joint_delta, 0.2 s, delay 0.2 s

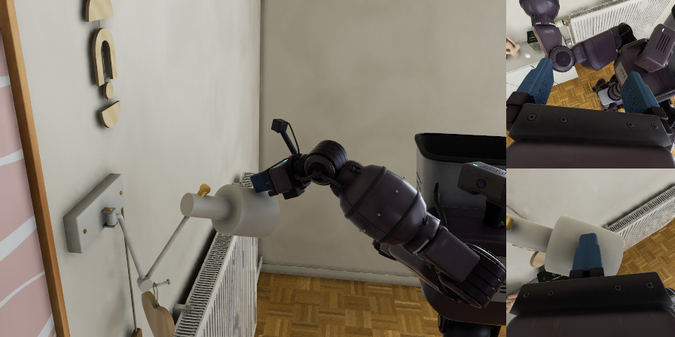R joints 111 5 71 109 47 59 10, 294 -571 1586, -39 -79 -47, -90 43 1, 0. L joints 104 44 -18 87 -43 89 -20, 351 50 1723, -30 -82 -50, -88 43 -18, 94. Torso joints 340. Camera 1256 -440 2018, -91 -14 -38, -15 99 1

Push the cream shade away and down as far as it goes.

R495505503498504501501501 L501499499500499499500500
